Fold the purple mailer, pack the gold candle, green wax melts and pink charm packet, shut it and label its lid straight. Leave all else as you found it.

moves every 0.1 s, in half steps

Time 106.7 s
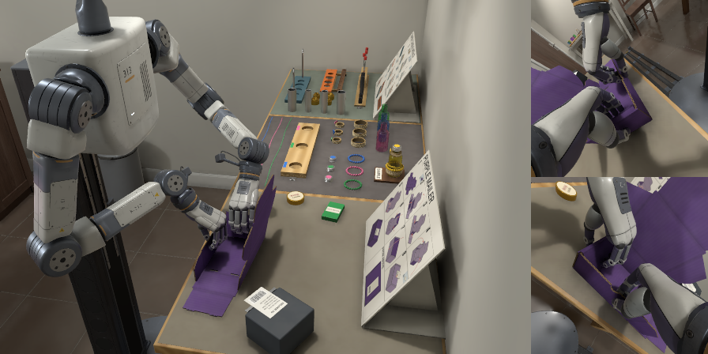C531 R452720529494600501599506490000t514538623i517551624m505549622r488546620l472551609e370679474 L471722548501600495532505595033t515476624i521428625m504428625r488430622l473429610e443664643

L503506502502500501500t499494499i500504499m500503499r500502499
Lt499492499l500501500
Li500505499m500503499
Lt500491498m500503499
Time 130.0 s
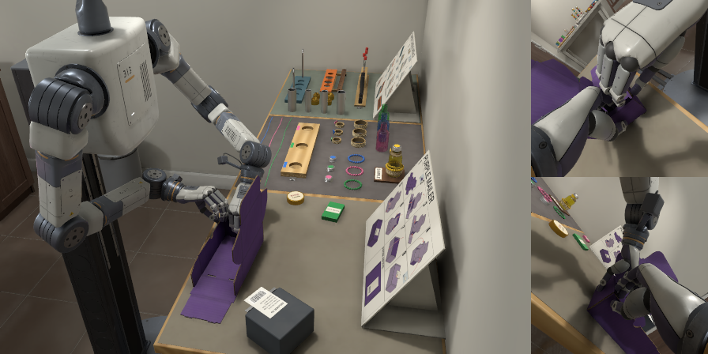C531 R457715548555575463581441499015t515534624i520569627m504558626r487559622l472557607e367679495 L471724547501600500539499592004t516461623i521441625m504442623r488442621l473439609e447665639

Rl501502501
R506520492498502506500t500502500l501502501
Ri501496500
Rt501501500l500502501
Rt501500500
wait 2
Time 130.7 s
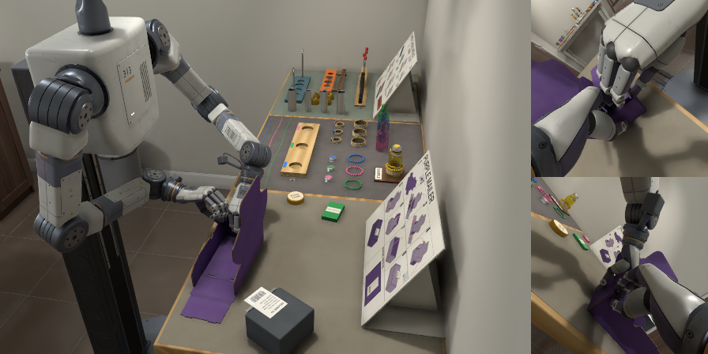C531 R457715548555575463581441499014t515535625i520570627m504558626r487559622l473561609e367679495 L471724547501600500539499592004t516461623i521441625m504442623r488442621l473439609e447665639

Rt500499500e482492517
Re463484533
Rt499498499e456480541
Re462480539
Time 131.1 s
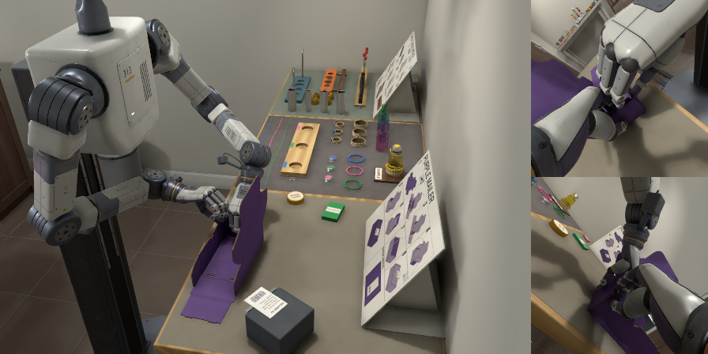C531 R457715548555575463581441499016t515534624i520571627m504558626r487559622l472561609e361676501 L471724547501600500539499592004t516461623i521441625m504442623r488442621l473439609e447665639

Rt499500500
Rt500501500i500497500
hold
R506518492
hold
R504512491 Lt501482493i499513495m500509495r500503499
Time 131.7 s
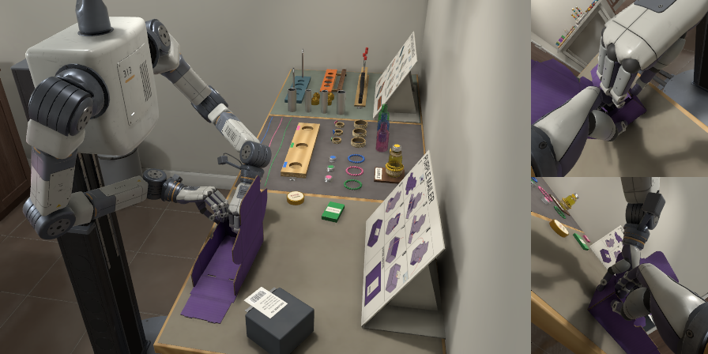C531 R457715548555575463581441500016t515534624i520571627m504558626r487559622l472561609e358675503 L471724547501600500539499592004t516461623i521441625m504442623r488442621l473439609e447665639

R499490490i501498500e503504488 Lt502477491i499516494m500510495
R493470488500502507500e495500482 Lt502477489m500510494
R490460486506498516500 Li500517493r500503499
R485466483512492525500 Lm501511494
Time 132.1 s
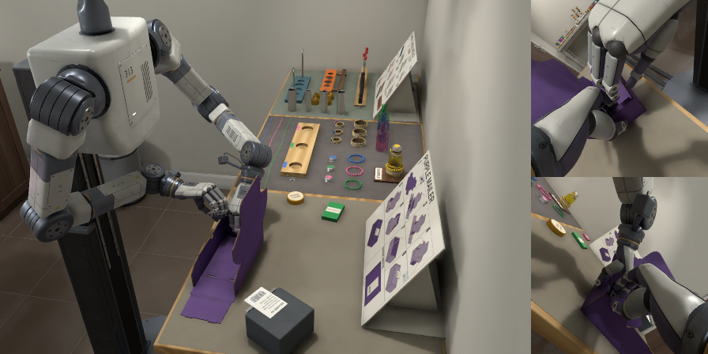C531 R456710546550579464584446499015t515534624i521570627m504558626r487559622l473561609e356674501 L471724547501600501539499592003t516460623i521441625m503442623r488443621l473439609e446664639

R484478477515490532500
R487488477517490533500
R491494477517490533500 L499502497499502502500
R491496474517488533500 L499500497499506502500
